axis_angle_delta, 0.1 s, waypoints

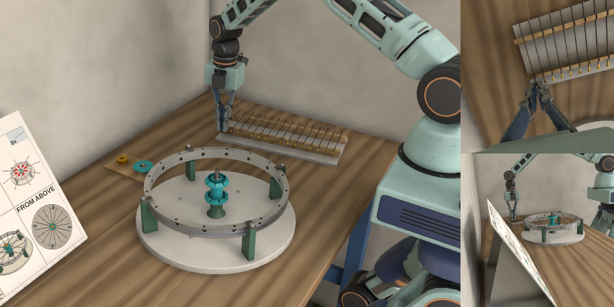R 619 -176 51, 0 0 -100, -99 -15 0, 5. Base. Camera -59 972 752, 42 -75 -51, -86 -51 3

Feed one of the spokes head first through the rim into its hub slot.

position: -0.4 0.2 1.3; rotation: -0.01 0.28 0.96 0.4; gripper: 0.0
